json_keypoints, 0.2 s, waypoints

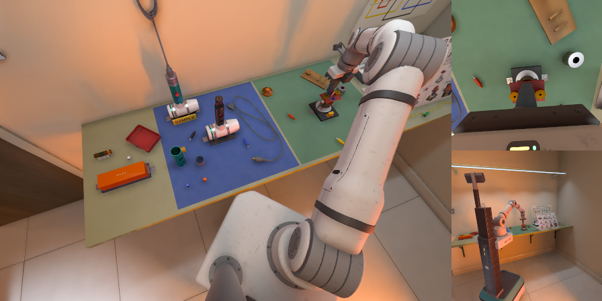R 747 61 109, 1 0 -100, 74 -67 1, 0. Base. Head 28 63. Camera -25 179 739, 40 21 -89, 47 -88 0
{"arm": {"points": [746.0, 60.4, 228.8, 739.9, 67.6, 108.7, 754.7, 54.1, 108.8]}, "base": [0.0, 0.0, 0.000], "head": [0.484, 1.099]}

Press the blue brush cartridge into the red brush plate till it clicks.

{"arm": {"points": [748.5, 59.5, 230.4, 741.4, 67.2, 110.5, 756.4, 53.6, 110.4]}, "base": [-0.1, 0.0, 0.000]}
